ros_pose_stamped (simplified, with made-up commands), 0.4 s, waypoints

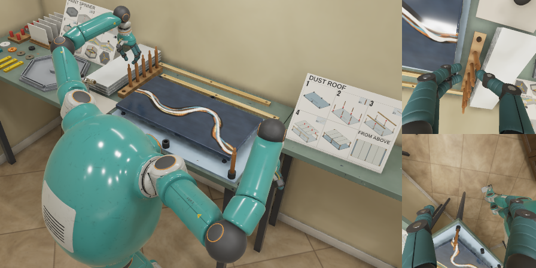R 216 -442 1136, 0 0 -100, -93 37 0, 126, tips 0 -75 146, 12 74 147, -12 74 147. L 502 528 1063, 12 5 -99, -37 93 0, 26, tips 0 23 146, 12 -21 147, -12 -20 146. Base. Camera -461 -811 2000, 56 51 -65, 69 -72 3
right_pose: {position: {x: 0.2157, y: -0.4416, z: 1.1356}, orientation: {x: -0.561, y: 0.828, z: 0.001, w: 0.000}}
right_gripper: {position: 0.1261}
right_thumb: {thumb_x: 0.0000, thumb_y: -0.0748, thumb_z: 0.1457}
right_index: {index_x: 0.0115, index_y: 0.0741, index_z: 0.1467}
right_middle: {middle_x: -0.0115, middle_y: 0.0738, middle_z: 0.1465}
left_pose: {position: {x: 0.5024, y: 0.5277, z: 1.0629}, orientation: {x: -0.186, y: 0.980, z: 0.011, w: 0.066}}
left_gripper: {position: 0.0262}
left_thumb: {thumb_x: 0.0000, thumb_y: 0.0225, thumb_z: 0.1459}
left_index: {index_x: 0.0115, index_y: -0.0211, index_z: 0.1469}
left_middle: {middle_x: -0.0115, middle_y: -0.0204, middle_z: 0.1461}
base: {forward: 0.0000, left: 0.0000, turn_left: 0.000}

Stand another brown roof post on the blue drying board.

right_pose: {position: {x: 0.2160, y: -0.4418, z: 1.1355}, orientation: {x: -0.561, y: 0.828, z: 0.001, w: 0.000}}
right_index: {index_x: 0.0115, index_y: 0.0742, index_z: 0.1464}
right_middle: {middle_x: -0.0115, middle_y: 0.0731, middle_z: 0.1465}
left_pose: {position: {x: 0.5064, y: 0.5574, z: 1.0484}, orientation: {x: -0.214, y: 0.974, z: 0.015, w: 0.069}}
left_gripper: {position: 0.0260}
left_index: {index_x: 0.0115, index_y: -0.0210, index_z: 0.1470}
left_middle: {middle_x: -0.0115, middle_y: -0.0205, middle_z: 0.1461}
base: {forward: 0.0000, left: 0.0002, turn_left: 0.000}
